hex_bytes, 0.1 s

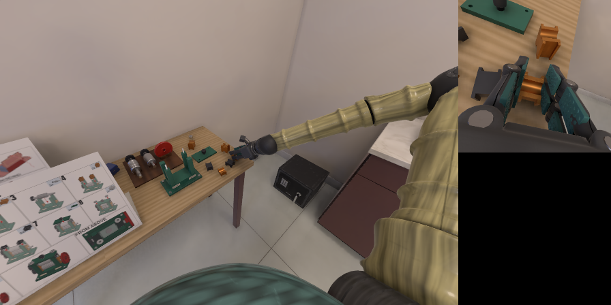R 36 543 631, -57 65 51, 67 1 74, 30. Camera 1360, 0 65 76, 100 0 0

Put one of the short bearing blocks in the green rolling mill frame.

8AE75B7BC7EF804818D51
